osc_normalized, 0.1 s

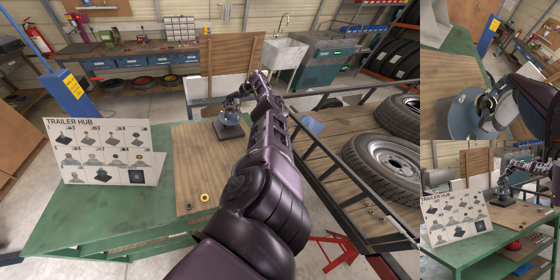R 350 -658 1023, 0 16 -99, 100 0 0, 18, tips 14 18 92, 15 58 92, 5 38 53, -8 36 47, -19 35 43. Base. Head -57 47. Camera 94 -71 1463, 37 -57 -73, -84 -55 0

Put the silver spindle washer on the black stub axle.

[0.002, 0.001, -0.013, 0.000, 0.000, 0.000, 0.94, 0.000, 0.000, 0.000, 0.000, 0.000, 0.000, 0.000, 0.000, 0.000, 0.000, 0.000, 0.000, 0.000, 0.000, 0.000, 0.000, 0.000, 0.000, 0.000, 0.000]
